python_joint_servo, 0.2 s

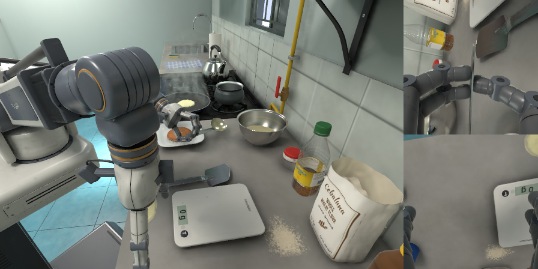R joints 88 107 40 0 -107 -128, 68 -611 1083, 1 0 -100, 77 64 1, 126, tips 0 -75 146, 12 74 147, -12 74 147. L joints -45 80 92 64 -44 -57, 418 -406 1007, 3 -91 -42, -37 38 -85, 0, tips 0 8 129, 12 -6 130, -12 -6 130. Torso joints 688. Camera -55 -824 1401, 66 54 -52, 63 -78 -2
right.servo_j([1.534, 1.861, 0.040, 0.006, -1.861, -2.229])
right.gripper.move(0.126)
right.move_thumb(0.000, -0.075, 0.146)
right.move_index(0.012, 0.074, 0.147)
right.move_middle(-0.012, 0.074, 0.147)
left.servo_j([-0.777, 1.401, 0.092, 1.116, -0.766, -0.996])
left.gripper.move(0.000)
left.move_thumb(0.000, 0.008, 0.129)
left.move_index(0.012, -0.006, 0.130)
left.move_middle(-0.012, -0.006, 0.130)
torso.move(0.688)

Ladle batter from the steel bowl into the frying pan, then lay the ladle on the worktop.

left.servo_j([-0.807, 1.374, 0.104, 1.096, -0.753, -1.001])
left.move_thumb(0.000, -0.009, 0.115)
left.move_index(0.012, 0.006, 0.122)
left.move_middle(-0.012, 0.007, 0.122)
